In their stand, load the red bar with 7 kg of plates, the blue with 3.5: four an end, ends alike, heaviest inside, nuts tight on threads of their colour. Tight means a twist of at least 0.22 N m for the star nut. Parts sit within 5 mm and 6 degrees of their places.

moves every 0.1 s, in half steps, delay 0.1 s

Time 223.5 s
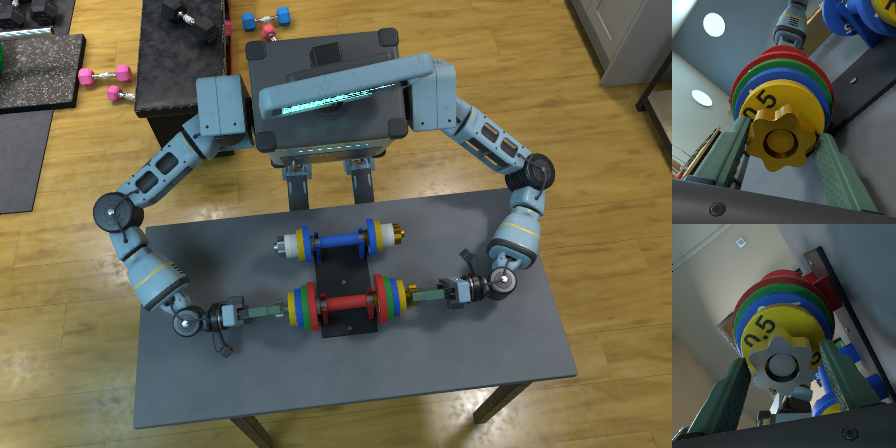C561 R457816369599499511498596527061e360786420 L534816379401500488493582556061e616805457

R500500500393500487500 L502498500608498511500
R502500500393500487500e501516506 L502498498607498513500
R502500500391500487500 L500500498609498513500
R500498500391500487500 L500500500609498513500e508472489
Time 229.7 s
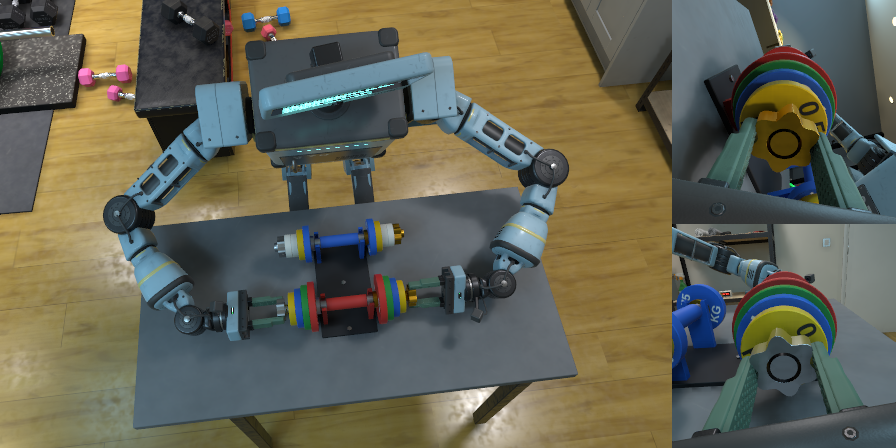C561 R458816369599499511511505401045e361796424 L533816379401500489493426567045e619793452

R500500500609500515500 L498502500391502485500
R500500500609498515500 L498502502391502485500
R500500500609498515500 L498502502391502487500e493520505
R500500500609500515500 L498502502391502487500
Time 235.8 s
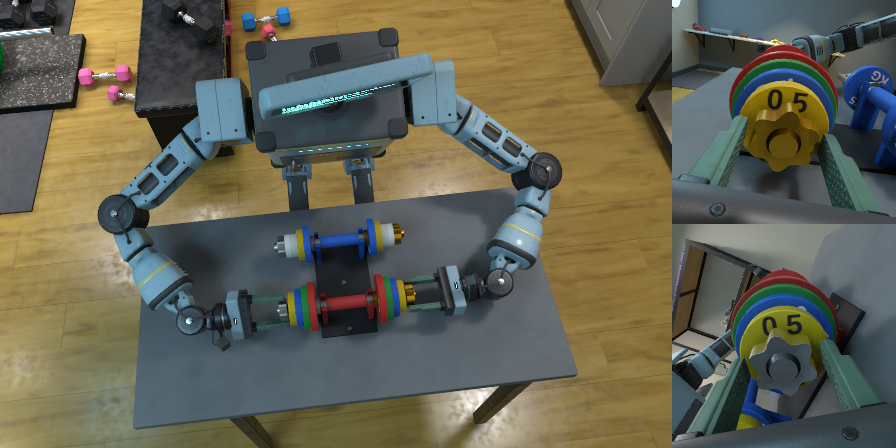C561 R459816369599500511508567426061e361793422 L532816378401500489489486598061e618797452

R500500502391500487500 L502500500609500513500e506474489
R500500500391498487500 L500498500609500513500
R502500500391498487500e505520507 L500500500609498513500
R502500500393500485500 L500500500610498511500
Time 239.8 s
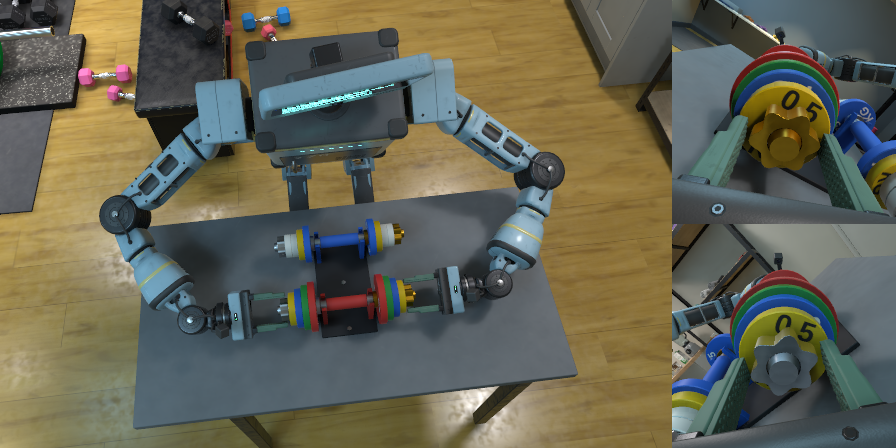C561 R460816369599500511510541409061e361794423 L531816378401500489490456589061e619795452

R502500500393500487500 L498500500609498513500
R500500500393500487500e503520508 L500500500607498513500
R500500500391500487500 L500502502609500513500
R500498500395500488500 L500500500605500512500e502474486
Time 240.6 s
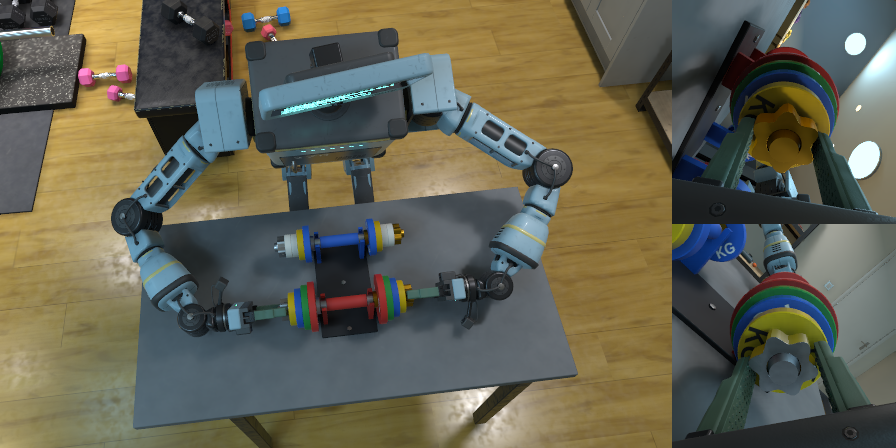C561 R460816370599500512505412454046e364805427 L531816378401500489504407463045e620786447

R502500500574500508490e493476491 L500504500447500493490
R502500500597500511490 L500504500417500489490
R502500500607500515490 L500504500399500488500
R502500500609500515500 L500502500391502487500
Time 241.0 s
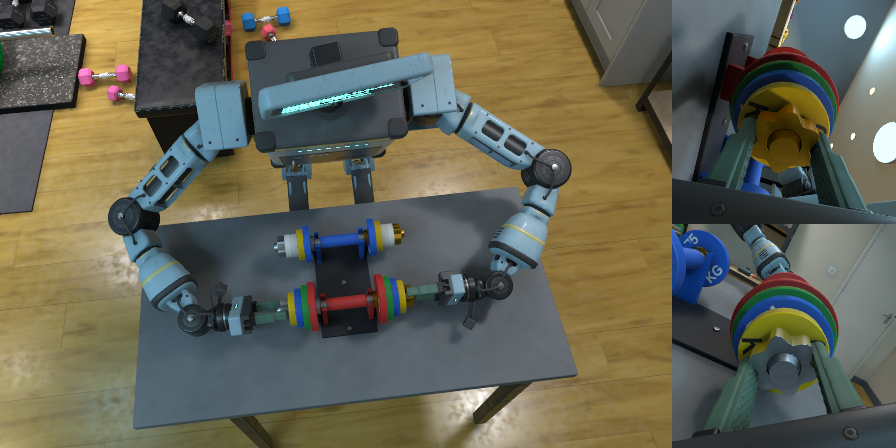C561 R460816370599499512510450414045e363800425 L531816378401500489500400506045e619790449

R502500500609500515500e494472487 L498502500389502487500e497520510
R500500500609500515500 L498502500389502487500
R500500500609500515500 L498502500391502485500
R502500500603498514500e498474488 L500502500403502487500
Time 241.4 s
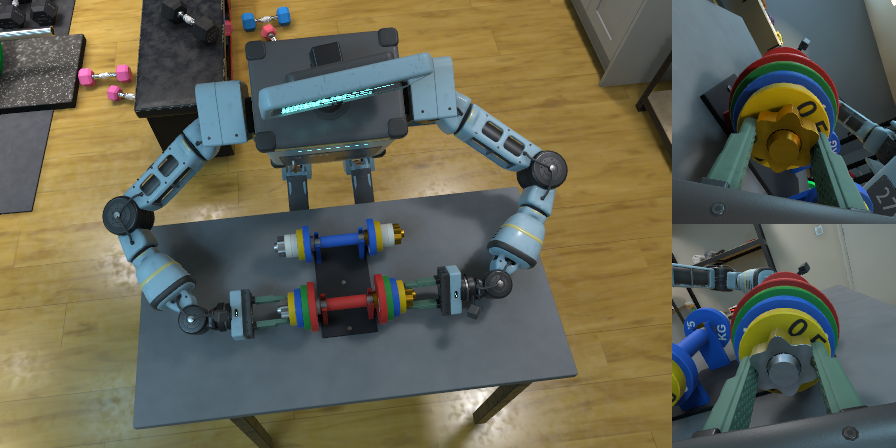C561 R460816370599499511511521403045e362796423 L531816378401499488492430571045e619793451

R502500500595498513500 L500502502417502489500
R500500500575498510500 L500502502435502491500
R500500500555498508500 L500502502450502493500e498504500
R500500500538500505500 L500502502465502493500
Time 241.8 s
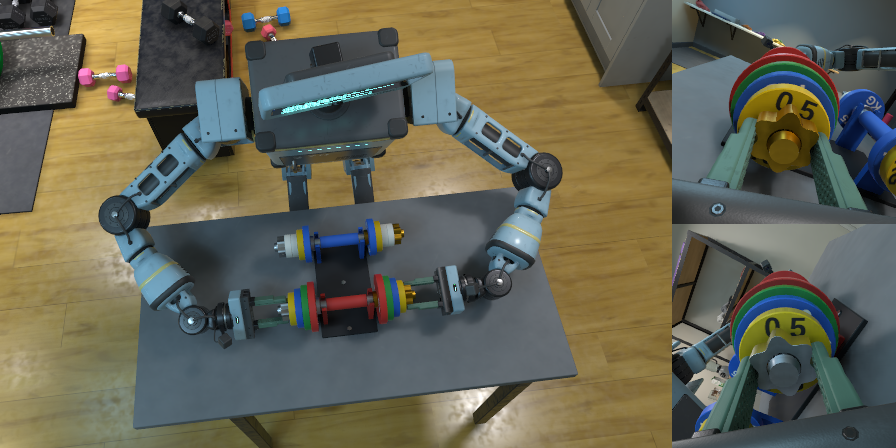C561 R460816370599499511507582443045e361792421 L531816378401499488488490599045e618798453

R500500500524500503500 L500502502475502494500
R500500500514500502500
hold
hold
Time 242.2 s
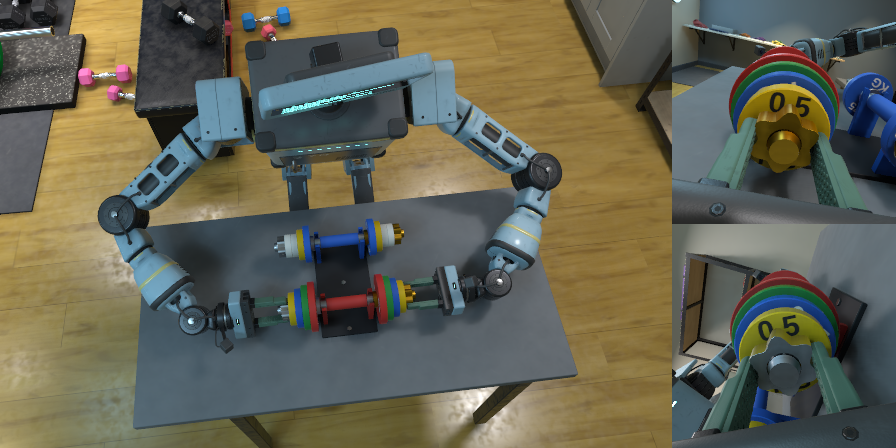C561 R460816370599500511506588452045e361791421 L531816378401499488488501599045e618798453

R500502500510500501521 L500502502490502497521
hold
hold
L500500500496500499500
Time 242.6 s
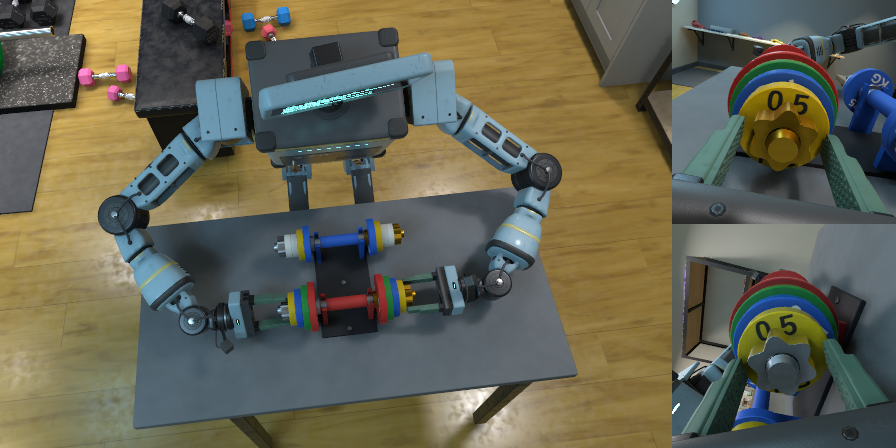C561 R460816370599500511505589455066e361791421 L531816378401500489489505599066e618798453

R498500500 L502500500
R488500500 L512500502
R472498498 L526498502
R454488494 L546488504
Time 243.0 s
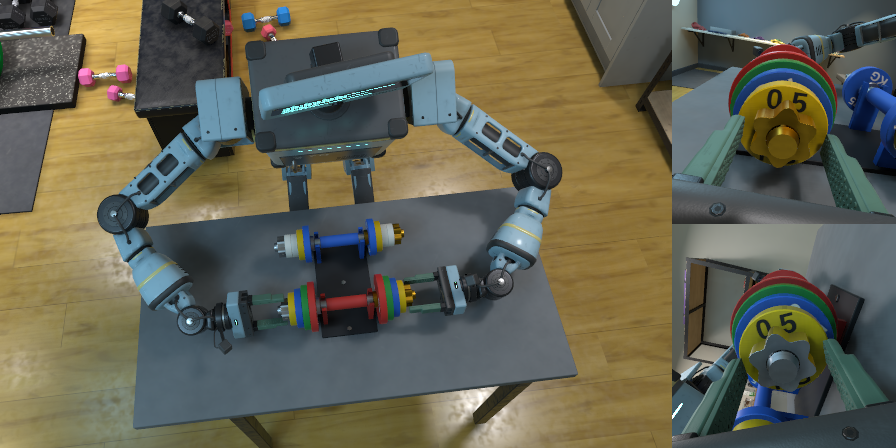C561 R457816369599500511505590456066e360790422 L534816379401500489489506599066e618798454

R441474492 L560474506
R439456492e475464517 L562454506
R441442492 L560440506
R445436492 L556434506
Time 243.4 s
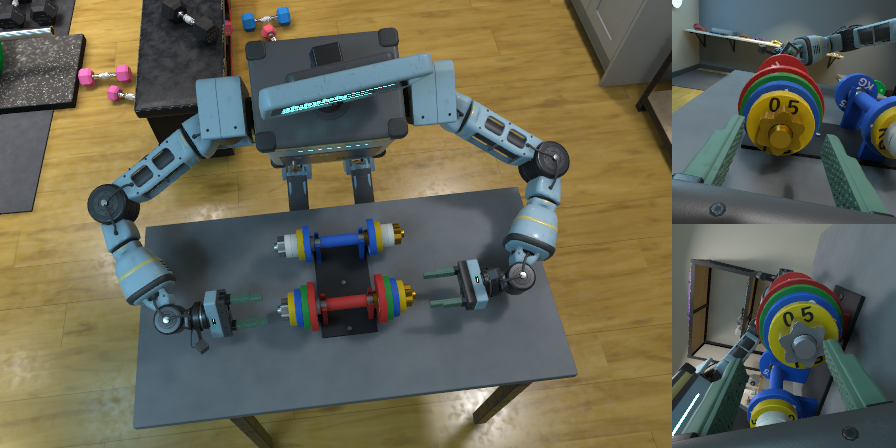C561 R446809368599500511505590456066e356786425 L545809380401500489489506599066e622794458

R450438495 L550438507
R464452495 L536454505
R478472497 L522472501
R490488499 L510486499
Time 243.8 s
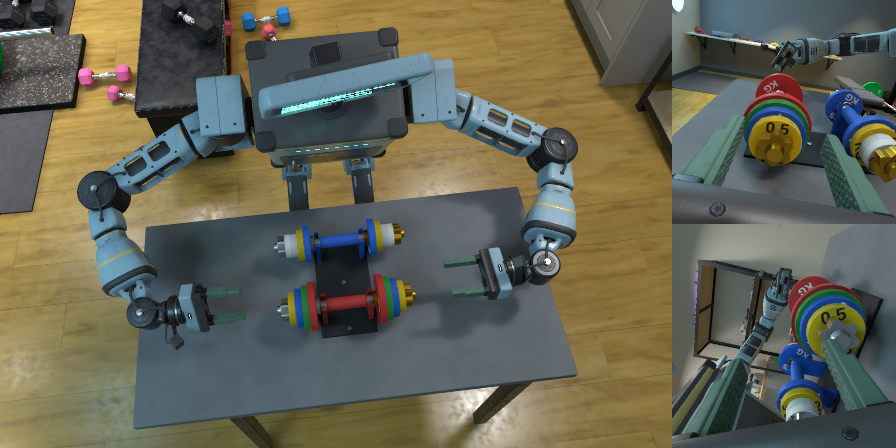C561 R436797367599500511505589456066e352780429 L555797381401500489489506599066e625787462

R496496499
hold
hold
hold
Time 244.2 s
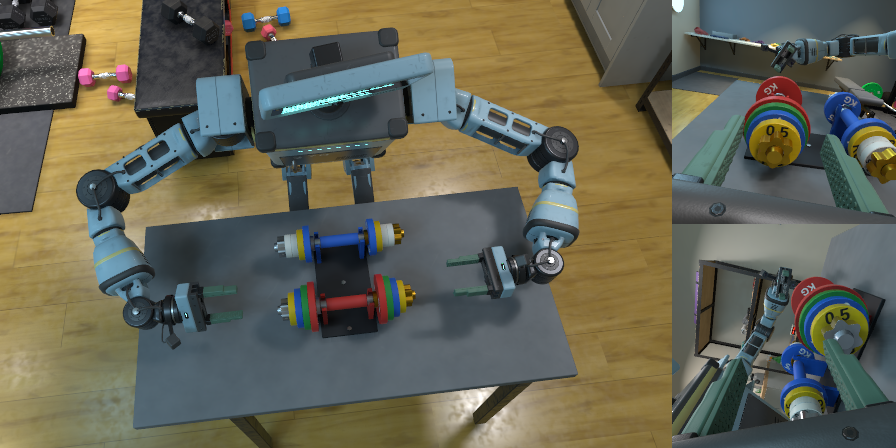C561 R435796367599500511505589456066e352779430 L556796381401500489489506599066e626786462

hold
hold
hold
hold
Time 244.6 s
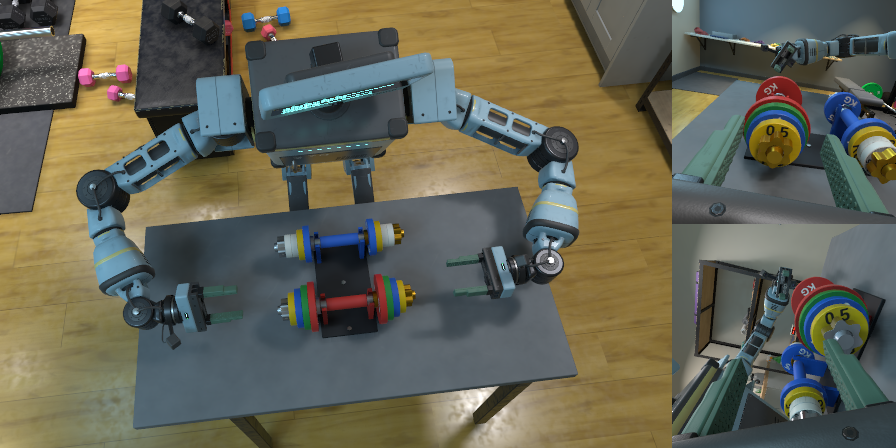C561 R435796367599500511505589456066e352779430 L556796381401500489489506599066e626786462

hold
hold
hold
hold
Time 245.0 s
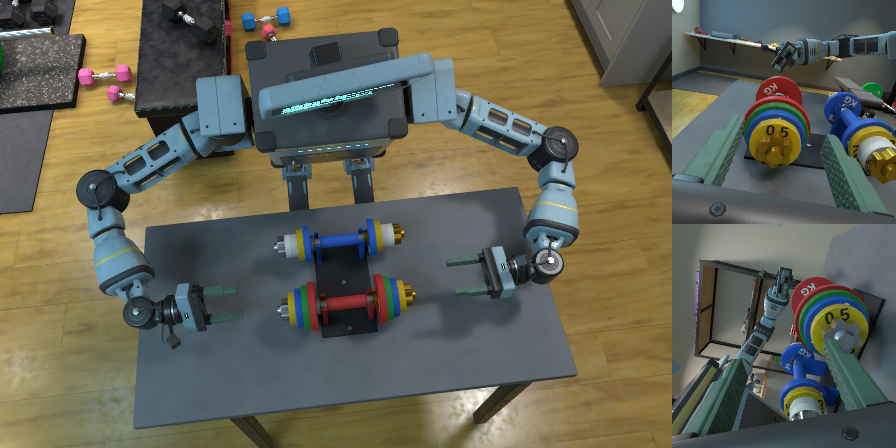C561 R435796367599500511505589456066e352779430 L556796381401500489489506599066e626786462

done
